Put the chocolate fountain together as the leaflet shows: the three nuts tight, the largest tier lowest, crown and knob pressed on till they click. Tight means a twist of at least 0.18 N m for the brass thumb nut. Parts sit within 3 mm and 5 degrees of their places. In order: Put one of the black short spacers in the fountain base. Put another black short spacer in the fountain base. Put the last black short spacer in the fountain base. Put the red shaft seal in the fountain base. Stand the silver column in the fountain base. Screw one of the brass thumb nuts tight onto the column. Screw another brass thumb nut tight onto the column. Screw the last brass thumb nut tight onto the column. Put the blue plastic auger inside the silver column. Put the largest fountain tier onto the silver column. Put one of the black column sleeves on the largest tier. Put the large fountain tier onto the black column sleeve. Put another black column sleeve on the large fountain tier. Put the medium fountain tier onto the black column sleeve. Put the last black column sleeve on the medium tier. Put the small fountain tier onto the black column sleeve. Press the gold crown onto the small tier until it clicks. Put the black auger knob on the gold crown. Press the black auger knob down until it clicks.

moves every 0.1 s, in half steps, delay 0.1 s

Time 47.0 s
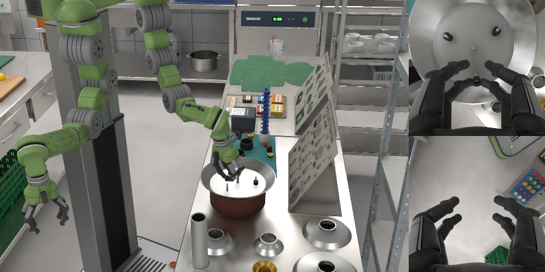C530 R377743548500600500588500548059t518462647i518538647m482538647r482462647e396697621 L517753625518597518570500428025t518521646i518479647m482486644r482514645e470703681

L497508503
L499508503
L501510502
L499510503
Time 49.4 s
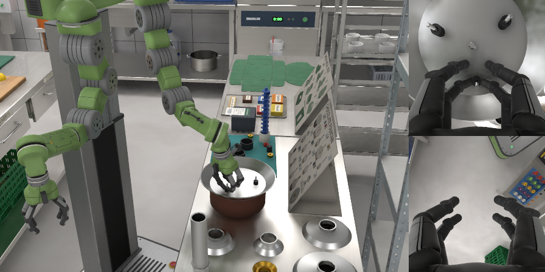C530 R377743548500600500588500548059t518462647i518538647m482538647r482462647e396697621 L517764625518597518570500428025t518521646i518479647m482486645r482514645e469705682

L499498503t500502500i500498500m500499500r500501500
Lt500503500i500497500m500499500r500501500
L499496503t500503500i500496500m500498500r500502500
L499486503t500506500i500494500m500492500r500508500
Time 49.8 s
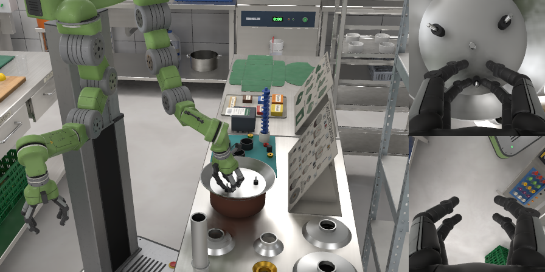C530 R377743548500600500588500548059t518462647i518538647m482538647r482462647e396697621 L517764625518597518570500428031t518523646i518477647m482484645r482516645e469705682

L500474504t500510500i500490500m500485501r500515501
L504458514502498499500t500515500i500486500m500481502r500519502
L508448527504494498500t500517500i500483500m500479501r500521501
L518450553505488496500i500486500m500484501r500516501
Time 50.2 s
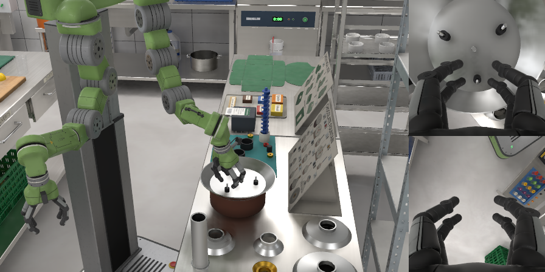C530 R377743548500600500588500548059t518462647i518538647m482538647r482462647e396697621 L518756627519596519571500430060t518539647i518463647m482465647r482535647e469705683

L529458581507482492500m500490500r500510500
L535468600512478492500
L540476609512478492500
L544484614512478492500m500499500
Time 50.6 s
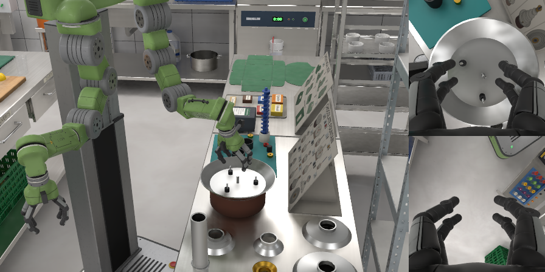C530 R377743548500600500588500548059t518462647i518538647m482538647r482462647e396697621 L526748647521594527581499441074t518545647i518455647m482455647r482545647e469707692

L546492613515478493500
Re500502500 L546502613515480493500e502500539
L546506613515480493500
L544512614513480494500
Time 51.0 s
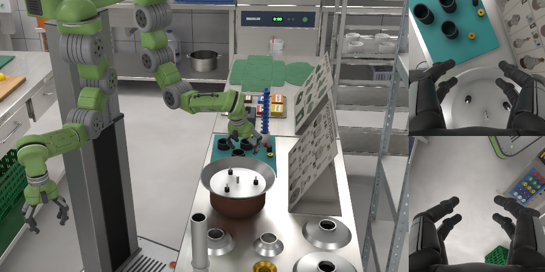C530 R377743548500600501588500548059t518462647i518538647m482538647r482462647e396697621 L536748671520590539589500454075t518545647i518454647m482455647r482545647e470707700

L546518613513480494500
L546522613513480494500
L545524611513482494500
L544528610513482494500
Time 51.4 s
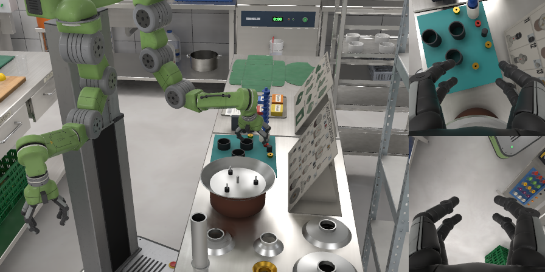C530 R377743548500600500588500548059t518462647i518538647m482538647r482462647e396697621 L546752696516585549595500468075t518545647i518454647m482455647r482545647e472710706

L544532610514482496500
L543536608514482496500
L542540606515482495500
L542546604515482495500
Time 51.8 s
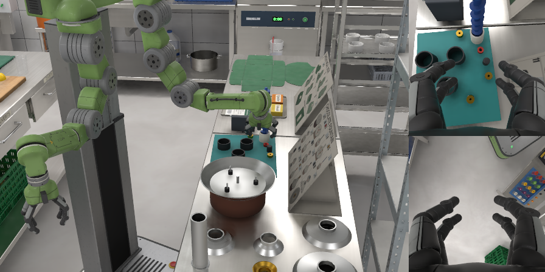C530 R377742548500600500588500548059t518462647i518538647m482538647r482462647e396697621 L556760719510580560598501482075t518545647i518454647m482455647r482545647e478710710

L540550601514482496500e544498515
L533552586512484497500
L522552567510488498500
L509544538505492497500
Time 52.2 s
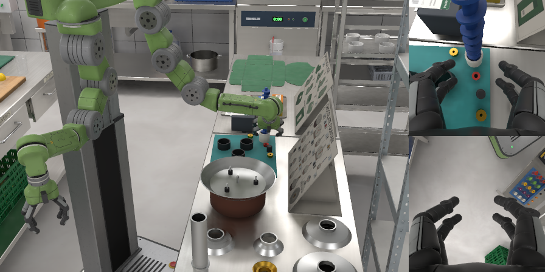C530 R377742548500600500588500548059t518462647i518538647m482538647r482462647e396697621 L563771737503574567600501495075t518545647i518454647m482455647r482545647e488708712

L497534517
L494518505
L496506502
hold
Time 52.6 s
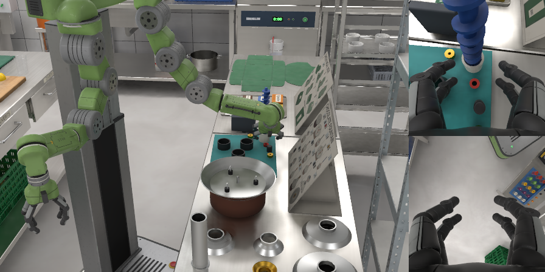C530 R377742548500600500588500548059t518462647i518538647m482538647r482462647e396697621 L563776739502573568600500496075t518545647i518454647m482455647r482545647e489708713

hold
Lm500509500r500491500
Lm500515500r500485500
Lm500515500r500485500
Lm500514500r500487500
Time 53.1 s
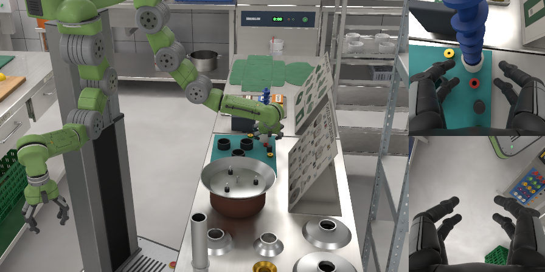C530 R377742548500600500588500548059t518462647i518538647m482538647r482462647e396697621 L563776739502574568600500496075t518545647i518454647m482465647r482535647e489708713

hold
Lm500505500r500495500
hold
hold
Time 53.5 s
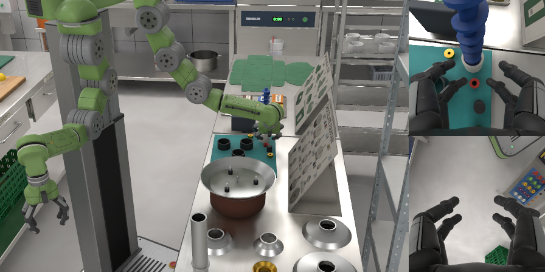C530 R377742548500600500588500548059t518462647i518538647m482538647r482462647e396697621 L563776739503574568600500496075t518545647i518454647m482475647r482525647e489708713

hold
L494514501502500499500
L491528500
L493534499
L497528499
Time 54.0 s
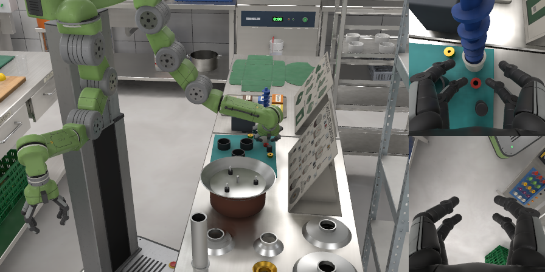C530 R377742548500600500588500548059t518462647i518538647m482538647r482462647e396697621 L562780739503573569600500496075t518545647i518454647m482475647r482525647e490708712

L498518501
hold
L496502502
hold
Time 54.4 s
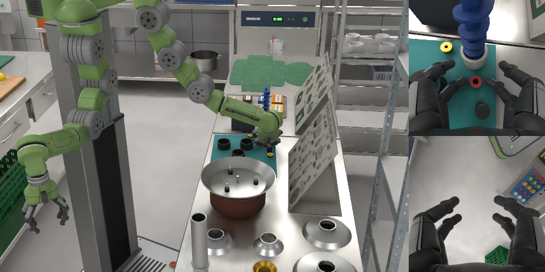C530 R377743548500600500588500548059t518462647i518538647m482538647r482462647e396697621 L562783739503573569600500496075t518545647i518454647m482475647r482524647e491707712

Lm500501500
L496500502
L496498502
L496498502r500500499
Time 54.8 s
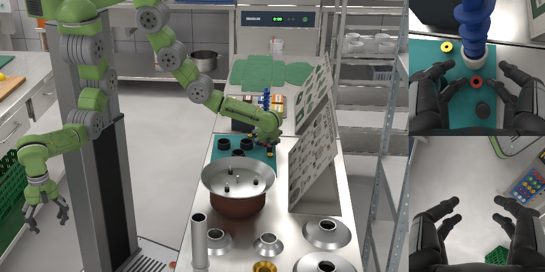C530 R377742548500600500588500548059t518462647i518538647m482538647r482462647e396697621 L562783739503573568600500496075t518545647i518454647m482476647r482525647e491708712

hold
Lm500499500
Lr500500501
Lr500500501
hold
Lm500510501r500490501
Lm500518494r500482494
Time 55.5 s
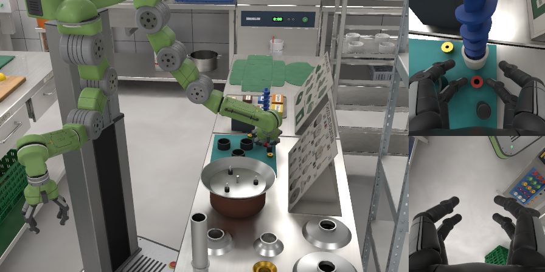C530 R377742548500600500588500548059t518462647i518538647m482538647r482462647e396697621 L562783739503573568600500496075t518545647i518454647m482476647r482524647e490708712

Lm500518494r500482494
Lm500517493r500483493
Lm500517493r500483493
hold
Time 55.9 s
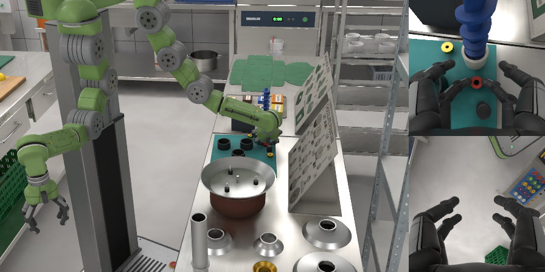C530 R377742548500600500588500548059t518462647i518538647m482538647r482462647e396697621 L562783739503573568600500496075t518545647i518454647m482484645r482517646e490708712

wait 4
R515496500500498500500 L501482502
R537490498 L502464499
R563484497500496500500 L500446487500504500500
R584480496500492500500 L495436469500510500500
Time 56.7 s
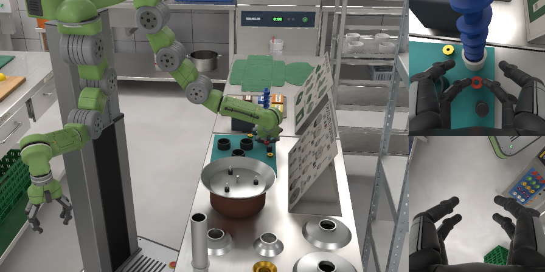C530 R383741548499600500587500549059t518462647i518538647m482538647r482462647e397697621 L562778738503573568600500496075t518545647i518454647m482484645r482517646e487709712

R601474495499490498500 L483434444500518500500
R611472493499492498500 L470440421501524502500
R615472491499492498500 L463446407501528502500
R617472492501490497500e525476477 L463452400500528500500e475506489
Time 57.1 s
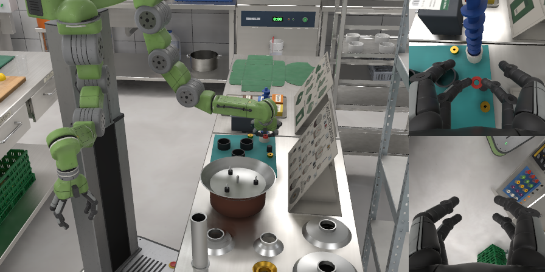C530 R406736546499600500584501555059t518462647i518538647m482538647r482462647e401695619 L558764725514573567598500480075t518545647i518454647m482484645r482517646e476712710

R618474494501490497500e528468474 L461456397500528500500e463508482
R618472494499490498500e532470470 L459460398501530502500e467506482
R616472494499492498500e539476464 L459464398501530502500e474502481
R616470493500492496500e523490478 L461466397500528500500e481494478
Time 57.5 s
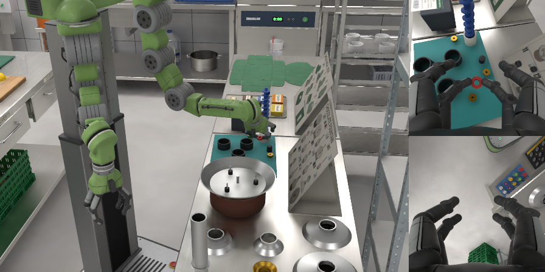C530 R432730544499600500579501561059t518462647i518538647m482538647r482462647e408688613 L550754702529573562591500459075t518545647i518454647m482484645r482517646e468713707

R617472492500490496500e550472459 L460468395498528501500e491496486
R617474492501490497500 L459470393499530503500
R618474494499490498500 L459474393501530502500
R618476494499490498500 L461478392500530500500
